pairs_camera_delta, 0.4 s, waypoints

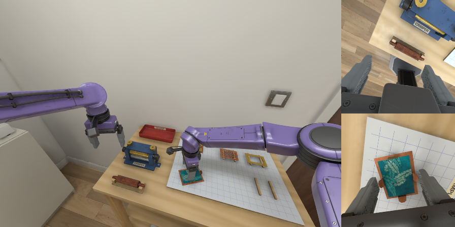R 84 270 600, 0 84 54, -17 -53 83, 73. L -249 122 508, 0 84 54, 100 -3 5, 94. Base. Camera 1471, 0 -84 -54

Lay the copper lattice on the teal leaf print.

R: position x=+143 y=-50 z=+66 rotation rx=-0.1 ry=+13.0 rz=+8.7 | L: position x=+0 y=+0 z=+0
